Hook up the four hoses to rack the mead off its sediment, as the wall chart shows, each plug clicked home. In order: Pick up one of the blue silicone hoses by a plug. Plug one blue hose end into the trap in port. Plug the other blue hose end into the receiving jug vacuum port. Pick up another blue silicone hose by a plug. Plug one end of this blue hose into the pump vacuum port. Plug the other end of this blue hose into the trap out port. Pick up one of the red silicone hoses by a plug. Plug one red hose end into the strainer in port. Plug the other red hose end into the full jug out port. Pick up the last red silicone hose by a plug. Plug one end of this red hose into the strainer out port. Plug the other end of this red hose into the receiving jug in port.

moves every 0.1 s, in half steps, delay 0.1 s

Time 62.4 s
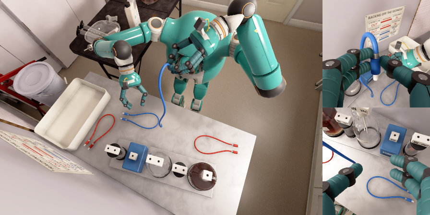C564 R455658330507581441401500488040t500471646i512528647m488528647e406648411 L497597333416538460457500590008t500512645i512488647m488486647e587633331

hold
hold
hold
hold
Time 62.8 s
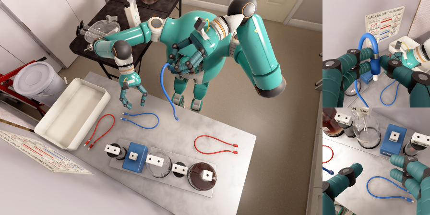C564 R455658330507581441401500488040t500471646i512528647m488528647e406648411 L497597333416538460457500590008t500512645i512488647m488486647e587633331

hold
hold
hold
hold
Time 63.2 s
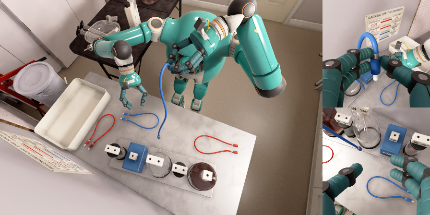C564 R455658330507581441401500488040t500471646i512528647m488528647e406648411 L497597333416538460457500590008t500512645i512488647m488486647e587633331

hold
hold
hold
hold
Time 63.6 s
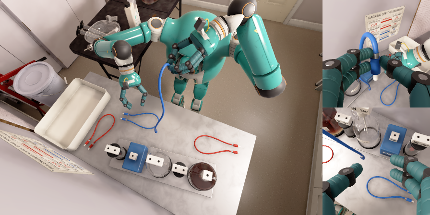C564 R455658330507581441401500488040t500471646i512528647m488528647e406648411 L497597333416538460457500590008t500512645i512488647m488486647e587633331

hold
hold
hold
hold
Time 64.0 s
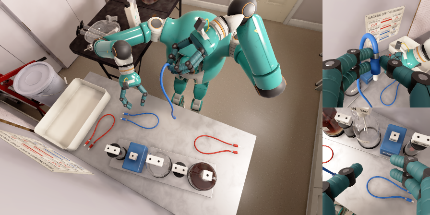C564 R455658330507581441401500488040t500471646i512528647m488528647e406648411 L497597333416538460457500590008t500512645i512488647m488486647e587633331

hold
hold
hold
hold
